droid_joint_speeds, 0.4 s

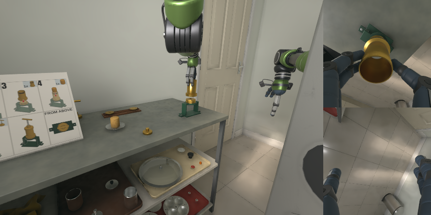R joints 30 0 95 3 -108 3, 445 -428 873, 39 -22 -89, 74 -51 45, 126, tips 0 -75 146, 12 74 147, -12 74 147. L joints -25 25 77 9 -63 166, 622 -48 971, 0 0 -100, 79 -61 0, 43, tips 0 30 145, 12 -30 146, -12 -30 147. Torso joints 748. Base. Camera -187 296 1093, 93 -19 -30, -20 -98 0

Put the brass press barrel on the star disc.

[0.00, 0.00, 0.00, 0.00, 0.00, 0.00, 0.00, 0.000, 0.000, 0.000, 0.000, 0.000, 0.000, 0.000, 0.000, 0.000, 0.01, 0.03, -0.18, 0.02, 0.11, -0.03, 0.78, 0.000, 0.000, 0.000, 0.000, 0.000, 0.000, 0.000, 0.000, 0.000, 0.000, 0.000, 0.000, 0.000]
